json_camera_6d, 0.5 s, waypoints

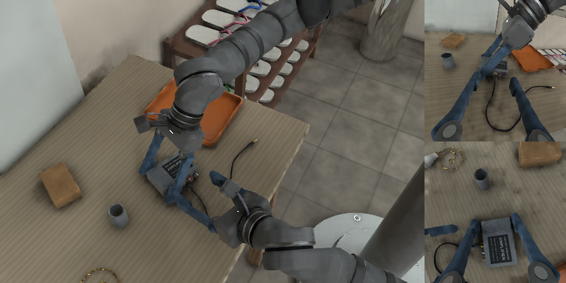R -114 87 881, -36 79 50, -65 -59 48, 80. L -24 101 830, -58 -27 77, 76 -51 40, 73. Camera 764, 0 -62 -78
{"right": {"position": [-0.114, 0.087, 0.881], "rotation": [-0.674, 0.149, -0.723, -0.647, -0.592, 0.481], "gripper": 0.080}, "left": {"position": [-0.024, 0.101, 0.830], "rotation": [-0.285, -0.819, -0.499, 0.764, -0.508, 0.397], "gripper": 0.073}}

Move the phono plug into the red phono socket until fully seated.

{"right": {"position": [-0.116, 0.086, 0.879], "rotation": [-0.726, 0.290, -0.624, -0.648, -0.593, 0.478], "gripper": 0.080}, "left": {"position": [-0.031, 0.104, 0.848], "rotation": [-0.280, -0.818, -0.503, 0.760, -0.509, 0.405], "gripper": 0.020}}
